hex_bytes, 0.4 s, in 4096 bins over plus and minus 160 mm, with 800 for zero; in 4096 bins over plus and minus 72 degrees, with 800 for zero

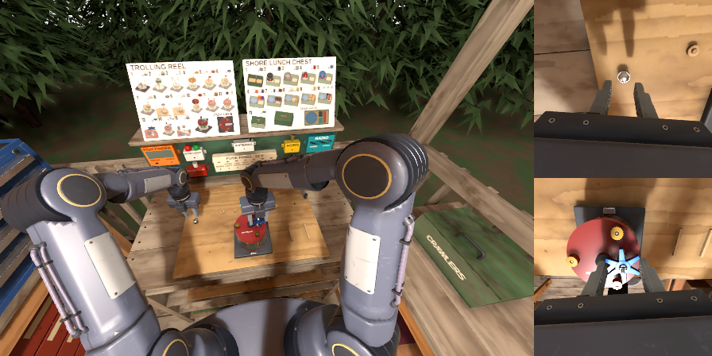R -31 569 361, 0 100 0, 97 0 25, 46. L -323 648 436, 0 100 0, 100 0 -3, 32. Base. Camera 723, 0 70 71, 100 0 0

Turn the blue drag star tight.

8008008007FF7FCD89A01800800800800800800B55800800800
